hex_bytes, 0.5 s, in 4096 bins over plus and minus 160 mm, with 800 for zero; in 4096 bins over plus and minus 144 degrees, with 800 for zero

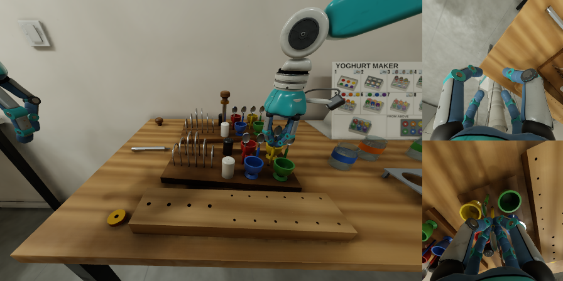R 160 183 313, 1 100 0, -93 1 -36, 1, tips 0 -8 123, 8 0 123, 0 7 124, -7 0 123. L -315 103 197, 1 100 1, 15 -1 99, 49, tips 0 31 123, 31 0 123, 0 -31 123, -32 0 123. Base. Head 0 30. Camera 283, 0 50 86, 100 0 0

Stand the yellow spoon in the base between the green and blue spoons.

7E57FB8157E980184EFFF8008008008008008008008008008008008008008008008008008009B3800800800800800800800800800800800800800800800800800
